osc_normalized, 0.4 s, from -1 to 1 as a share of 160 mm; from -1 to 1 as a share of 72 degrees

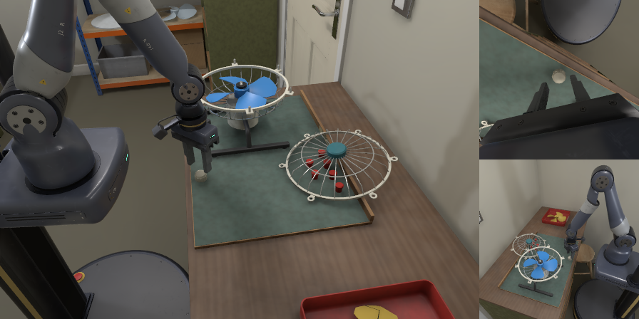R 361 65 882, 0 0 -100, -80 61 0, 45. Base. Camera 474 -633 1465, -1 77 -64, 100 -2 -4

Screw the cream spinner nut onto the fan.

[-0.001, -0.003, -0.097, 0.000, 0.000, 0.000, 0.19, 0.000, 0.000, 0.000]
